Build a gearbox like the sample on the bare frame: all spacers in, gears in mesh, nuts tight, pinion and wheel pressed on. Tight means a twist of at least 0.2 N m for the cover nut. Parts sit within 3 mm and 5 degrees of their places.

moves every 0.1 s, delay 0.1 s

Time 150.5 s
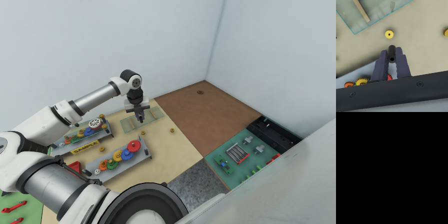C545 R468617351500600500596500529015e412565277

R497498464499507500500
R498507479499505500500
R499513493
R500510499
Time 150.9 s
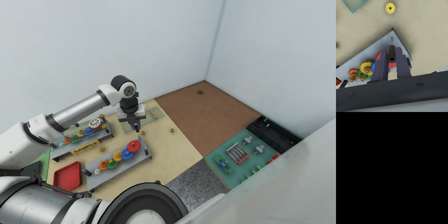C545 R466615332500600499598500518015e408566264

R500504500
hold
hold
R500501500
R500502500
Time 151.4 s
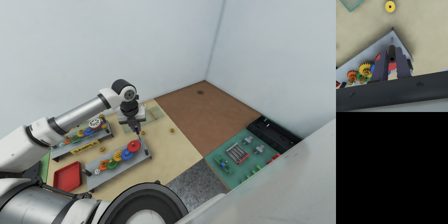C545 R466617332500600499598500517015e408567264

R500503500
R500504500
R500504500
R500504500
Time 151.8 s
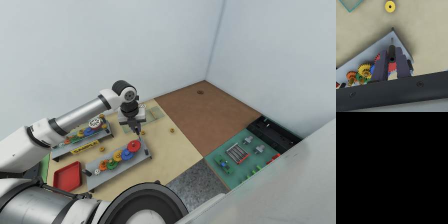C545 R466619332500600499598500518015e408568264

R500504500
R500503500
R500503500
hold
